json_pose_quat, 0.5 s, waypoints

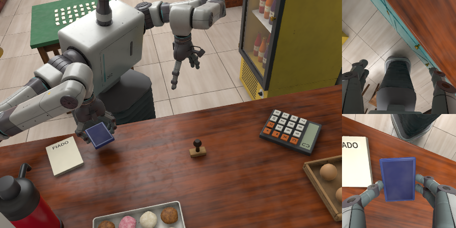R 383 -375 67, 1 1 -100, 38 93 1, 65, tips 0 -41 145, 12 41 147, -12 41 147. L 490 -2 108, 0 0 -100, 0 -100 0, 126, tips 0 75 145, 12 -74 147, -12 -74 147. Camera 1016 -754 791, -46 56 -69, 82 57 -8
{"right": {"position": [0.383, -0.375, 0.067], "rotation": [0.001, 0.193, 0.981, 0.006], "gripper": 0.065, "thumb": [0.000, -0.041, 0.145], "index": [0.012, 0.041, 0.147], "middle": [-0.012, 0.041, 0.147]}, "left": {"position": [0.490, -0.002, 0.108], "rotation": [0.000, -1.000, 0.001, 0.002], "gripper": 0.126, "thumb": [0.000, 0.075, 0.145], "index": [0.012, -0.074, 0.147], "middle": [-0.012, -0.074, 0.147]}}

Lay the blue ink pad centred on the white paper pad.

{"right": {"position": [0.330, -0.439, 0.061], "rotation": [0.001, 0.212, 0.977, 0.002], "gripper": 0.050, "thumb": [0.000, -0.028, 0.144], "index": [0.012, 0.030, 0.146], "middle": [-0.012, 0.030, 0.146]}, "left": {"position": [0.490, -0.003, 0.108], "rotation": [0.001, -1.000, 0.001, 0.002]}}
